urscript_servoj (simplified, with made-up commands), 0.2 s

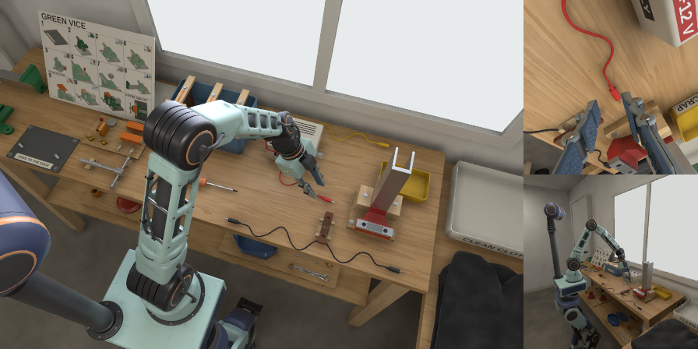R joints 10 24 -9 116 -35 37 -63, 445 -255 76, 2 -43 -90, 95 -27 15, 34. Torso joints 378. Base. Camera -104 -283 1091, 46 16 -87, 31 -95 -1
servoj([0.1772, 0.4118, -0.1640, 2.0174, -0.6130, 0.6383, -1.0999])
rq_move(193)
set_torso([0.378])
set_base([0.000, 0.000, 0.0000])

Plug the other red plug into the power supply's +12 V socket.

servoj([0.2557, 0.4810, -0.1225, 1.9258, -0.6025, 0.6919, -1.3147])
